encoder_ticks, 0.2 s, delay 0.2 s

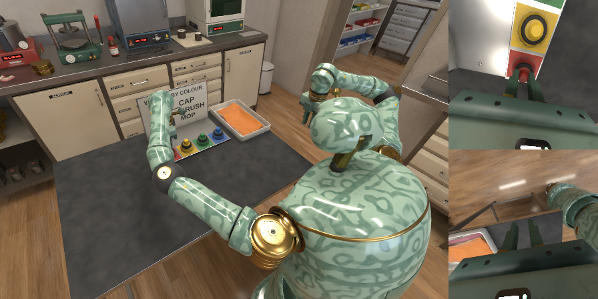R joints 140 59 -90 121 -110 130 -72, 441 -255 130, 0 0 -100, -100 0 0, 22. L joints 113 29 -73 56 133 -137 -13, 687 279 63, 1 1 -100, -100 0 -1, 19. Torso joints 137. Base. Camera 0 473 691, 60 -41 -68, -55 -83 2
3641,2718,1021,3419,793,3532,1226,22,3336,2382,1221,2681,3557,489,1897,19,137,0,0,2048

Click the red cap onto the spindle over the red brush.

3642,2715,1021,3416,793,3533,1225,22,3323,2384,1224,2683,3546,498,1891,0,136,0,0,2048
